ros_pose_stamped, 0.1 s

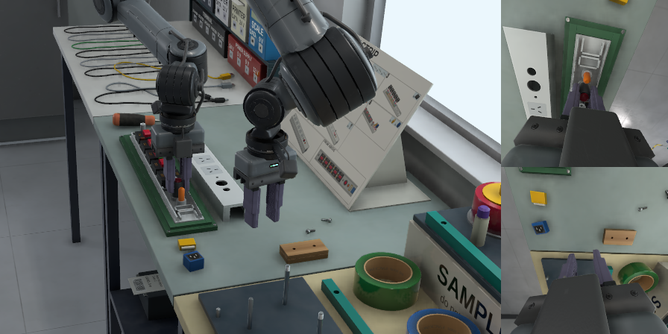R 179 -220 107, 0 0 -100, 98 22 0, 33. L 98 31 51, 0 0 -100, -100 1 0, 20. Base. Camera -280 -1317 786, 33 83 -44, 94 -34 5
right_pose: {position: {x: 0.1790, y: -0.2196, z: 0.1065}, orientation: {x: 0.626, y: 0.780, z: 0.002, w: 0.001}}
right_gripper: {position: 0.0331}
left_pose: {position: {x: 0.0985, y: 0.0314, z: 0.0509}, orientation: {x: 0.702, y: -0.712, z: 0.002, w: 0.000}}
left_gripper: {position: 0.0201}
base: {forward: 0.0000, left: 0.0000, turn_left: 0.000}

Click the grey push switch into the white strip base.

right_pose: {position: {x: 0.1788, y: -0.2204, z: 0.1071}, orientation: {x: 0.626, y: 0.780, z: 0.001, w: 0.001}}
left_pose: {position: {x: 0.0976, y: 0.0309, z: 0.0399}, orientation: {x: 0.702, y: -0.712, z: 0.002, w: 0.001}}
left_gripper: {position: 0.0000}
base: {forward: 0.0000, left: -0.0001, turn_left: 0.000}
